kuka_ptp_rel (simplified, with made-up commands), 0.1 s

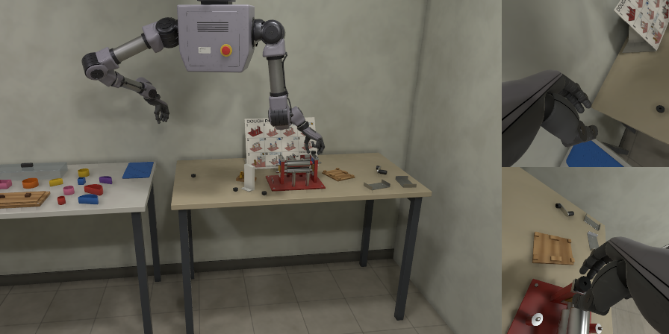R joints -5 6 82 -31 -79 96, 354 -421 162, -2 1 -100, 1 -100 -1, 35, tips 15 22 124, 23 72 125, 5 72 125, -11 40 64, -27 38 57. L joints -46 62 126 25 -32 26, 318 385 311, 1 0 -100, -94 34 0, 31, tips 15 -24 124, 23 -70 125, 5 -70 125, -13 -70 121, -33 -71 109. Torso joints 762. Base. Camera -1744 -383 822, 93 13 -34, 14 -99 0

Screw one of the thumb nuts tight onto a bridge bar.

R: PTP_REL {A1 -3.44, A2 1.96, A3 2.73, A4 3.09, A5 7.78, A6 -9.54}
L: PTP_REL {A1 -0.05, A2 0.06, A3 -0.01, A4 -0.05, A5 0.05, A6 0.08}
L: GRIP(31.0)
